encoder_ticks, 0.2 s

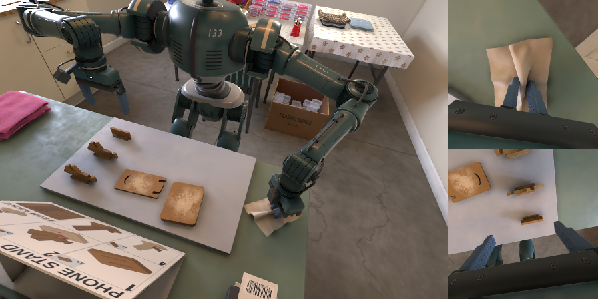R joints 98 52 -83 121 -79 98 -109, 372 -186 1000, 0 0 -100, 0 -100 0, 110. L joints 77 69 -90 97 84 -79 -31, 445 384 833, 0 0 -100, 86 50 0, 17. Torso joints 353. Base. Camera 803 278 1418, -67 -14 -73, -29 95 9
3165,2634,1098,3426,1151,3167,804,110,2927,2828,1028,3154,3001,1144,1699,17,353,0,0,2048

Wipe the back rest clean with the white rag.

3166,2633,1098,3424,1151,3167,804,110,2925,2828,1028,3150,3005,1144,1694,8,353,0,0,2048
